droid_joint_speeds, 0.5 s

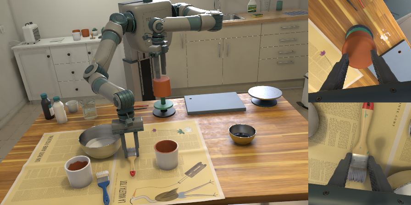R joints 52 45 -41 57 -124 89 29, 686 -564 25, 4 -3 -100, -48 -88 0, 39. L joints 89 -11 -85 95 -91 95 -49, 434 -205 235, 0 1 -100, -43 90 1, 52. Torso joints 708. Base. Camera 1591 -987 731, -77 48 -43, 56 82 -9

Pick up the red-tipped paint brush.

[-0.26, 0.32, 0.41, 0.67, 0.39, -0.03, 0.37, 1.00, 0.00, 0.00, 0.00, 0.00, 0.00, 0.00, 0.00, 0.59, 0.002, 0.000, 0.000, 0.000]
